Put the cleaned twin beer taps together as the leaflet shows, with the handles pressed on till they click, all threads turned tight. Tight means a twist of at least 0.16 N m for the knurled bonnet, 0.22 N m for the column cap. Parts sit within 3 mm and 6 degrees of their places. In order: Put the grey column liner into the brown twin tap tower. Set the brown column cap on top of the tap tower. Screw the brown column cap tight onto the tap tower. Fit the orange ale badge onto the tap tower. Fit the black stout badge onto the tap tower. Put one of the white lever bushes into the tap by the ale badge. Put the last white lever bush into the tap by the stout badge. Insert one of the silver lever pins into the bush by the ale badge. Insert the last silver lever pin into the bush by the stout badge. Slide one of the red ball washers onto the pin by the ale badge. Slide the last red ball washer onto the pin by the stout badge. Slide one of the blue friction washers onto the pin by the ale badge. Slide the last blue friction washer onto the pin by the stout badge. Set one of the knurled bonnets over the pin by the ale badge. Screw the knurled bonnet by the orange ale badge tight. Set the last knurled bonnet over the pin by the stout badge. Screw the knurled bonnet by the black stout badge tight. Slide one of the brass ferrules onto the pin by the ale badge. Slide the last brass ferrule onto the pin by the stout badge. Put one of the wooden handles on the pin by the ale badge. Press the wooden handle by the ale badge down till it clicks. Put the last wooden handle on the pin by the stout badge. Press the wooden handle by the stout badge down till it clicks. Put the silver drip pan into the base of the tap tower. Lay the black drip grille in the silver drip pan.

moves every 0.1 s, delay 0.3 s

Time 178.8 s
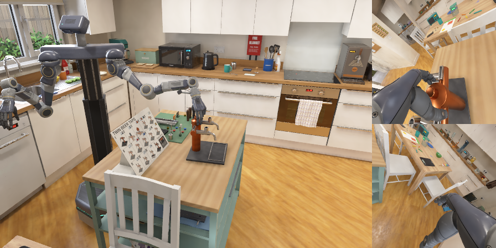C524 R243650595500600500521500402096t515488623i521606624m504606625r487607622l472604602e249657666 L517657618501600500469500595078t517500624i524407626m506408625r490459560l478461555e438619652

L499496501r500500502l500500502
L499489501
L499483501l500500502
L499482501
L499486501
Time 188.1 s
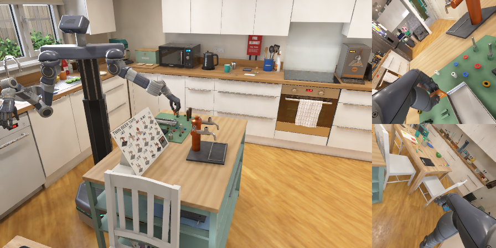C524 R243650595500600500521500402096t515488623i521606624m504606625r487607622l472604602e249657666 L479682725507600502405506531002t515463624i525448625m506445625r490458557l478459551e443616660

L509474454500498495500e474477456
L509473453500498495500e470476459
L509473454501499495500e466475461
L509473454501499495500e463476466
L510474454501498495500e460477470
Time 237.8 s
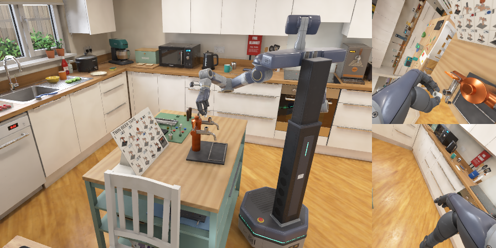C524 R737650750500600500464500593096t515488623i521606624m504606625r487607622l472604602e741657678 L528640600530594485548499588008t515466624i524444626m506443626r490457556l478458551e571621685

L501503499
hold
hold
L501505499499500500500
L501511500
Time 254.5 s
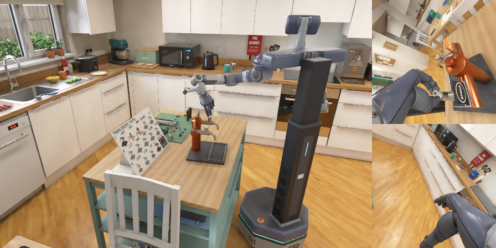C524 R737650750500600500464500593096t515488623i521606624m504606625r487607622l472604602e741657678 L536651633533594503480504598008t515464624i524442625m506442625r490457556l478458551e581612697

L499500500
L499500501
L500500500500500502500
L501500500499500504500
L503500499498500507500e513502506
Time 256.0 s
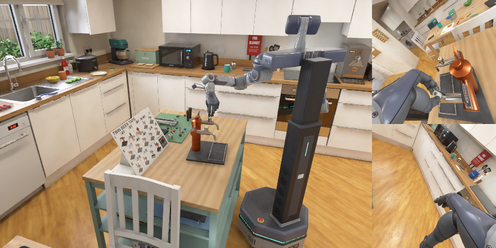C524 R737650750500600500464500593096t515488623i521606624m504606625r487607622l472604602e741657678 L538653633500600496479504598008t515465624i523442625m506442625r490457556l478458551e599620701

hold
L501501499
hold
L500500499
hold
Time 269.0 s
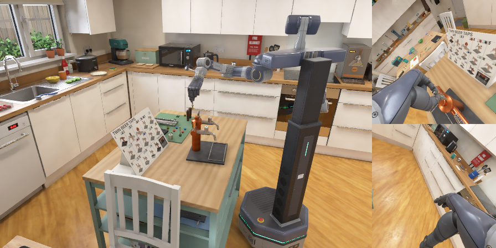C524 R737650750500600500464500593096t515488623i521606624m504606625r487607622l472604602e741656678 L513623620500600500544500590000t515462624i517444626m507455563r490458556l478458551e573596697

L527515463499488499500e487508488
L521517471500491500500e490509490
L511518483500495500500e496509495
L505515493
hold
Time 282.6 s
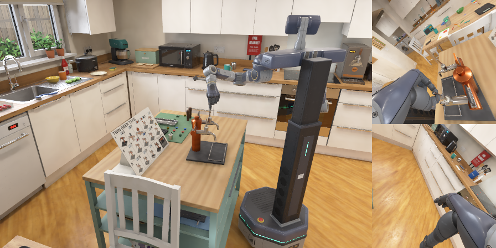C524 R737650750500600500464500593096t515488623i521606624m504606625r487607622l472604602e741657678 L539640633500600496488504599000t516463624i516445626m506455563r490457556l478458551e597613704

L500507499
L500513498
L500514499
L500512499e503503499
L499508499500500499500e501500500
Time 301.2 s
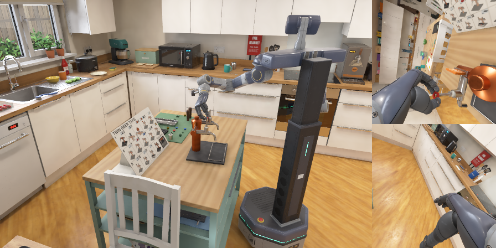C524 R737650750500600500464500593096t515488623i521606624m504606625r487607622l472604602e741657678 L529642596542583464564502577013t515469624i523443625m507441626r490457556l478458551e575621689

L503499496513500515500
L503500497513500515500
L503501498512500515500
L503501498512500515500
L503502497511500513500
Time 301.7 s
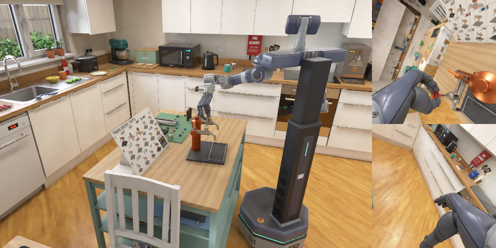C524 R737650750500600500464500593096t515488623i521606624m504606625r487607622l472604602e741657678 L530642596520596482563501578013t515469624i523443625m507441626r490457556l478458551e570612690

L502502497507500508500
hold
Lt500493498i500501500m499507497
hold
L501501500
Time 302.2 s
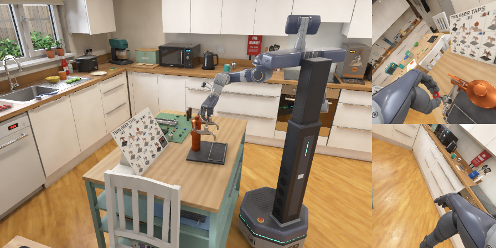C524 R737650749500600500464500593096t515488623i521606624m504606625r487607622l472604602e741657678 L530643596499600499563502578013t515469624i523443625m507441626r490457556l478458551e566608688

L501507499t500492498
L501514499
L500516499
L500516499e504506501
L500513499
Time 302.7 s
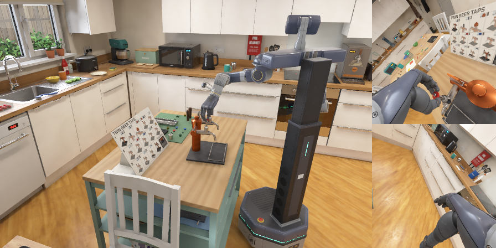C524 R737650750500600500464500593096t515488623i521606624m504606625r487607622l472604602e741657678 L530646596499600499563502578013t515470624i524442625m506441626r490457556l478458551e567610688

L501509499
L501505499
hold
hold
Lt500494499m500505498
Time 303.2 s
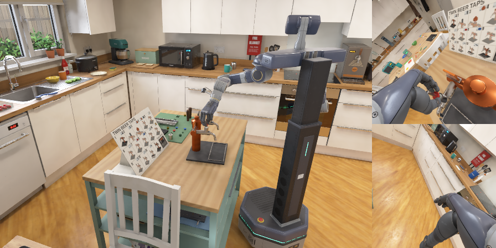C524 R737650750500600500464500593096t515488623i521606624m504606625r487607622l472604602e741657678 L530653596499600499563501578013t515470624i524442625m506441626r490457556l478458551e568613688

Lt500498500i500501500m500502500
Lt500501500i500499500m500499500
Lt500502500i500497500m500498500
Lt500503500i500496500m500496500
Lt500504500i500495500m500496500
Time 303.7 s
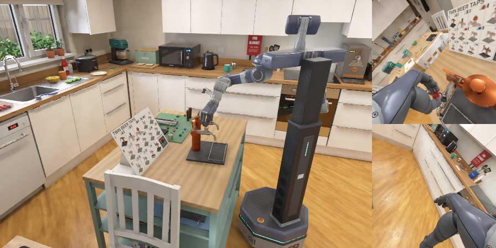C524 R737650750500600500464500593096t515488623i521606624m504606625r487607622l472604602e741657678 L530653596499600499563502578015t515471625i524442625m506440626r490457556l478458551e568613688

Lt500508500i500488501m500489500r500502504l501502503
Lt500506500l500501503
Li500492500r500502507l501502505
Lr500500504l500501503
Lt501500500r500500502
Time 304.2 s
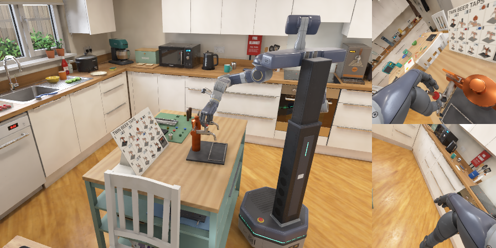C524 R737650750500600500464500593096t515488623i521606624m504606625r487607622l472604602e741657678 L530653596499600499563501578033t514478625i524431626m506430626r490459559l478459553e568613688

Lr500500502l500500502
Lr500500502
hold
L501498499r500500502l500500502
L501487499
L500474500l501500501
L496464506500503500500r500501501l501501501
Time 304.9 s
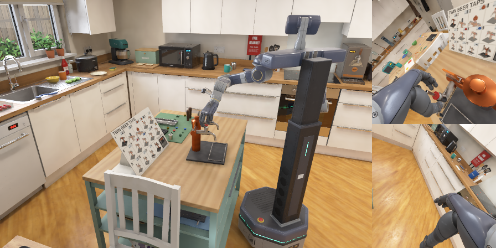C524 R737650750500600500464500593096t515488623i521606624m504606625r487607622l472604602e741657678 L530653596499600499563501578036t515479625i524428625m506428626r490459564l478460558e568612688

L492461514500507500500e497475506
L486473525500513500500
L481488533500517500500
L479498537500518500500
L479502537501518500500
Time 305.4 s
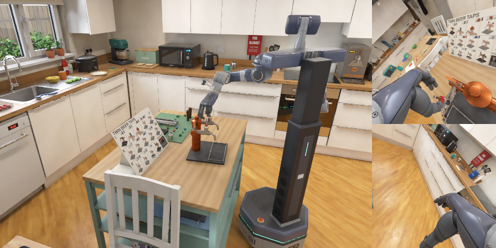C524 R737650749500600500464500593096t515488623i521606624m504606625r487607622l472604602e741657678 L527637601499600499569502573036t515479625i524428625m506428626r490460566l479461560e567603691

L479507537501519500500e514501510
L479512536500519500500e514503509
L479518536500518500500
L479521537500518500500
L479525537500519500500
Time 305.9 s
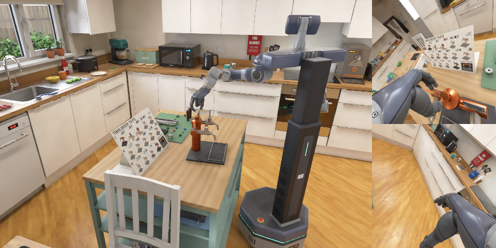C524 R737650750500600500464500593096t515488623i521606624m504606625r487607622l472604602e741657678 L515638622499600499590501544036t515479625i524428625m506428626r490460566l479461560e575604697

L479528537501519500500e509512501
L480530535501518500500e507511500
L480531535500517500500e505513497
L480533535500517500500e503515495
L481534535501517500500e501515494
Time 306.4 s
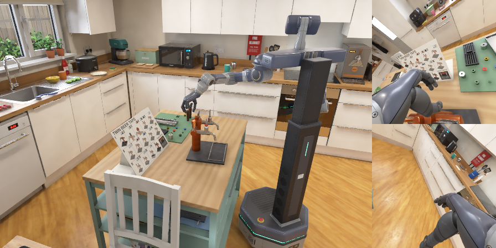C524 R737650750500600500464500593096t515488623i521606624m504606625r487607622l472604602e741657678 L502653645500600499600500506036t515479625i524428625m506428626r490460566l479461560e581611698

L481534534500517501500e498515492
L481535533500517501500e495513490
L481535533501517500500
L481535533501517500500
L480534533500517501500
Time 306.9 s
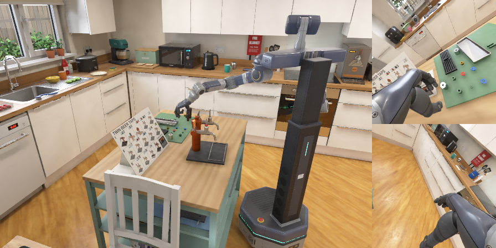C524 R737650750500600500464500593096t515488623i521606624m504606625r487607622l472604602e741657678 L491670663500600499597500476036t515479625i524428625m506428626r490460566l479461560e580619694

L480534532500516501500e483506483
L481534531500516501500e479503480
L483532528500514501500
L489526518500510501500
L494519508501505501500
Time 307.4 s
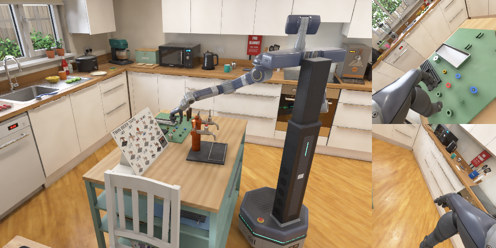C524 R737650750500600500464500593096t515488623i521606624m504606625r487607622l472604602e741657678 L480690682500600500585499447036t515479625i524428625m506428626r490460566l479461560e571624684

L498510502
hold
hold
L500499499500500500500
L500499499
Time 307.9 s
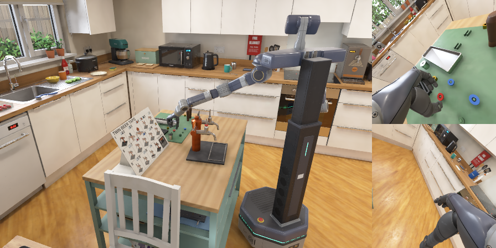C524 R737650749500600500464500593096t515488623i521606624m504606625r487607622l472604602e741657678 L476702689500600500577500436036t515479625i524428625m506428626r490460566l479461560e566625677

hold
hold
hold
L501498499
hold
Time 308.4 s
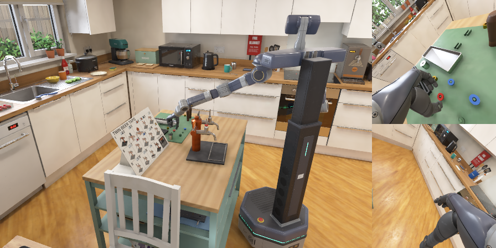C524 R737650750500600500464500593096t515488623i521606624m504606625r487607622l472604602e741657678 L476702689500600500577500436036t515479625i524428625m506428626r490460566l479461560e566625677

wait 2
L501505499
L501512499
L501514499
L501511499
L501506499
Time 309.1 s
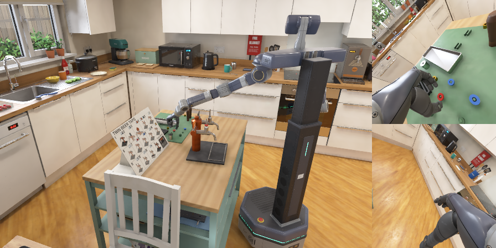C524 R737650750500600500464500593096t515488623i521606624m504606625r487607622l472604602e741657678 L476703689500600500577500436036t515479625i524428625m506428626r490460566l479461560e566626676

hold
hold
Lt500495500i500504500m500505500
Lt500494500m500506500
Li500504500m500506500
Lt500495500i500505500m500506500
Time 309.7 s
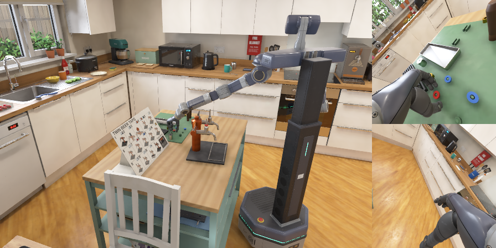C524 R737650750500600500464500593096t515488623i521606624m504606625r487607622l472604602e741657678 L476707689500600500577500436035t515478625i524428625m506428626r490460566l479461560e565627674

Lt500495500m500506500
Lt500495500i500505500m500506500
Lt500495500i500505500m500506499
Lt500495500i500505500m500506499
Lt500500499i500505500m500501499
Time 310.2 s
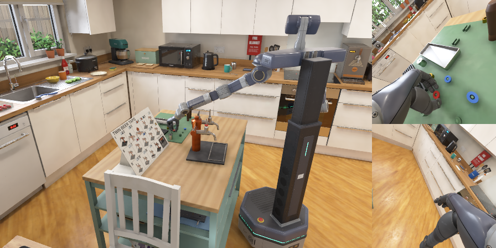C524 R737650750500600500464500593096t515488623i521606624m504606625r487607622l472604602e741657678 L476707689500600500577500436019t515470625i524435625m506437626r490460566l479461560e565627674

Lt500497499i500501500m500501499
Lt500492498i499501499m500503498r500500499l500500499
Lt501487497i499503499m500505498r500500497l501500497
Lt500490498
Lr500500497
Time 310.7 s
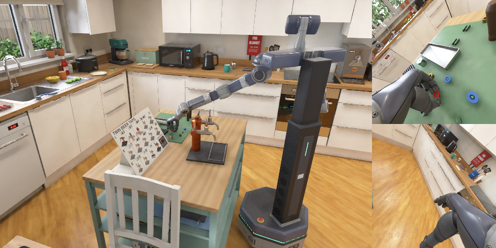C524 R737650750500600500464500593096t515488623i521606624m504606625r487607622l472604602e741657678 L476707689500600500577500436015t515469625i524439626m506440625r490460566l479461560e565627674

Lr500500497l501500497
hold
L500496500r500500497
L501486499r500500497l500500498
L502475498500499500500
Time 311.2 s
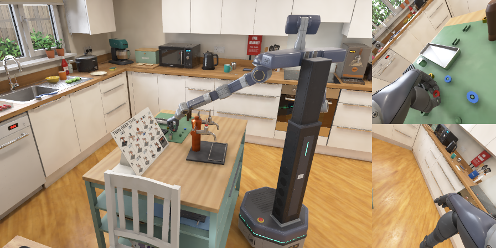C524 R737650750500600500464500593096t515488623i521606624m504606625r487607622l472604602e741657678 L476707689500600500577500436013t515468625i524439626m506440625r490460562l479461556e565627674

L507465494500493500500e515491526
L512459489500487500500r500499498l500499499e522490532
L517463486500484500500e525493528
L518469485500483499500t501489497i499505498m500505498l500499499e525494523
L517473484500482499500t501488496m500506498r500499499l500499499e523494520
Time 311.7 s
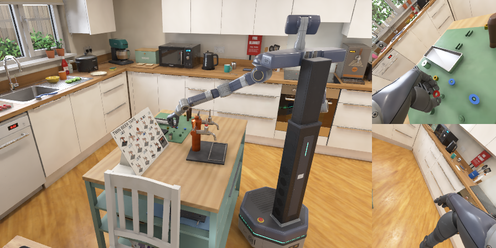C524 R737650749500600500464500593096t515488623i521606624m504606625r487607622l472604602e741657678 L478695687500600500582500442013t515468625i524439626m506440625r490460559l479461553e572624684

L517474483499481499500e521492518
L517473483499481499500r499499499l500499499e520490517
L517473484500482500500i499506498r499499499l500499499e518488516
L517473484500482500500l500499499
L516473484500482500500
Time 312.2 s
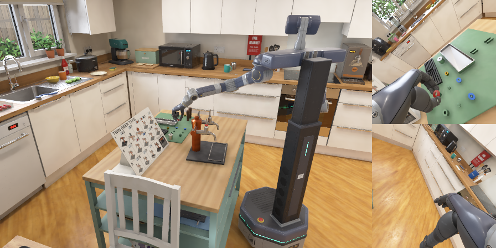C524 R737650750500600500464500593096t515488623i521606624m504606625r487607622l472604602e741657678 L487678679500600500596500473012t516467624i524439625m506440626r490459557l478459552e584620696

L516473484499482499500r500498499
L517473484499482499500
L517473484500482500500
L516473483500482500500e511484509
L516473483500482499500
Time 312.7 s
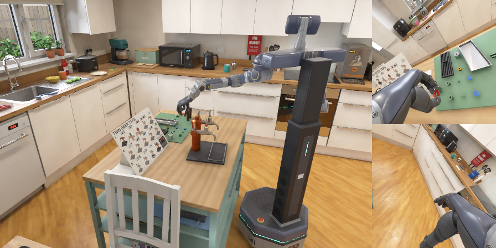C524 R737650750500600500464500593096t515488623i521606624m504606625r487607622l472604602e741657678 L496664671500600500600500507012t516467624i524439625m506440626r490457556l478458551e593613703

L517473484500482499500
L517474484500482500500
L516475484500482500500
L516476484499482499500
L516478484499482499500
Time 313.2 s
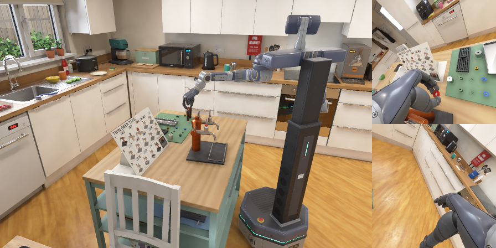C524 R737650750500600500464500593096t515488623i521606624m504606625r487607622l472604602e741657678 L506649662500600500591500541012t516467624i524439625m506440626r490457555l478458551e599606707

L516480484500482500500e502492502
L516483484500482500500e502493502
L516486484500482499500t500491497i499505498
L516488484500482499500t500492498i499504499m499505498
L516491483500482500500
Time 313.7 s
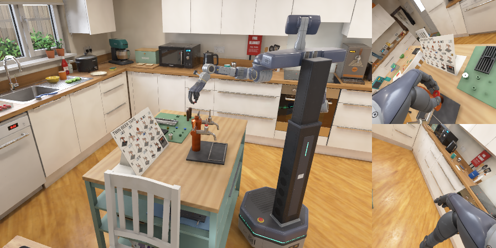C524 R737650750500600500464500593096t515488623i521606624m504606625r487607622l472604602e741657678 L515636654500600500571500570012t516467624i524439625m506440626r490457555l478458551e601602708

L516493484500482500500i499503499
L517495484500482500500r500500501
L517497484500482500500e497500499
L516499484500482499500
L516500484500482499500
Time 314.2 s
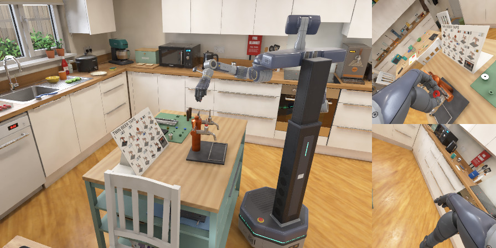C524 R737650750500600500464500593096t515488623i521606624m504606625r487607622l472604602e741657678 L524631646500600500543500590013t516467624i524439625m506441626r490457556l478458551e600603708

L516500483500482500500
L516500484500482500500
L516501485500483499500
L515504486500485499500e493500498
L510510489500489500500
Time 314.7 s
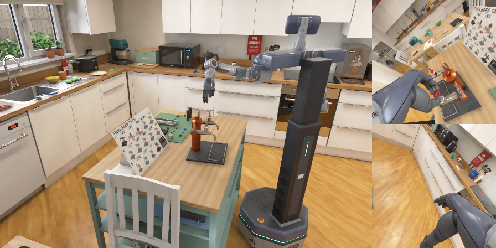C524 R737650750500600500464500593096t515488623i521606624m504606625r487607622l472604602e741657678 L533631637500600500509500600013t516467624i524439625m505441626r490457556l478458551e597604707

L505515494500494500500
L502511497
hold
hold
hold
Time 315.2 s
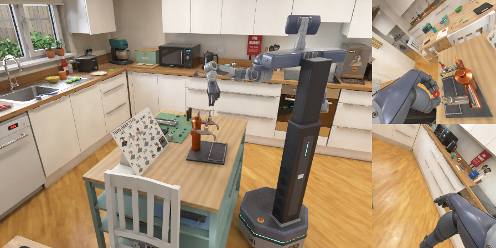C524 R737650750500600500464500593096t515488623i521606624m504606625r487607622l472604602e741657678 L539635632500600500488500599013t516467624i524439625m505441626r490457556l478458551e595607706

hold
hold
L499500499
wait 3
L500501499501500497500
L499502499501500493500
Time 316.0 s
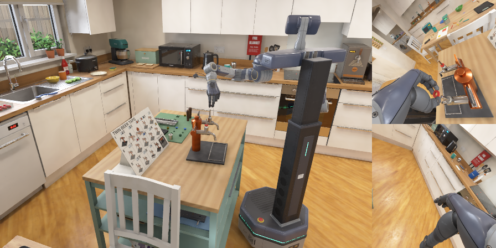C524 R737650750500600500464500593096t515488623i521606624m504606625r487607622l472604602e741657678 L539636632500600500488500599013t516467624i524439625m505441626r490457556l478458551e595607706

L497504498501500489500
L495505499502500486500
L495505499502500484500
L496505499502500484500e478492492
L496505499502500484500e480493492
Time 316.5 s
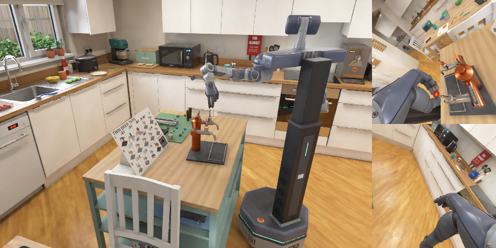C524 R737650750500600500464500593096t515488623i521606624m504606625r487607622l472604602e741657678 L538637632516599502488500599013t516467624i524439625m505441626r490457556l478458551e588605704

L496505499502500485500t499492498e479494490
L497505499502500485500
L497505499501500486500t499490497i499505498m501506497
L498504499501500489500t500492498i499504499m501505498
L499503499501500493500
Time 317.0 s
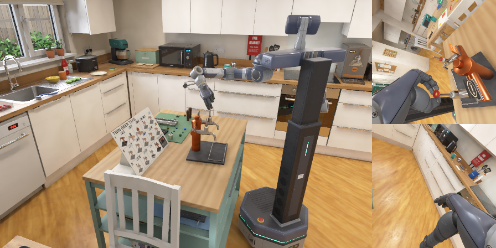C524 R737650750500600500464500593096t515488623i521606624m504606625r487607622l472604602e741657678 L537640633545589505488500599013t515467625i524439625m505441626r490457556l478458551e577601698

L500502499
L501502499
L502501499
L503500499
L503500499
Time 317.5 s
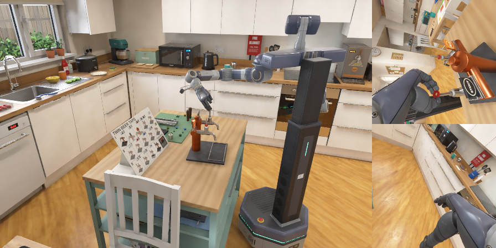C524 R737650750500600500464500593096t515488623i521606624m504606625r487607622l472604602e741657678 L537641633555583506488501599013t515468625i523439625m507441626r490457556l478458551e573602695

L503500499
hold
L502500500500500501500
L503499500499500508500
L504498499498500515500
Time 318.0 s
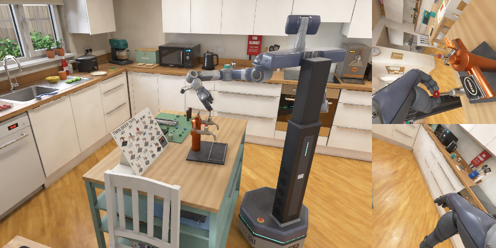C524 R737650750500600500464500593096t515488623i521606624m504606625r487607622l472604602e741657678 L538642633555583506488500599013t515468625i523439625m507441626r490457556l478458551e573603696

L505499499498500519500e525502514
L505500500498500519500e526503513
L504500500498500519500t502491498i500503499m499505498e527507511
L503501499498500519500e527509509
L503502499498500519500
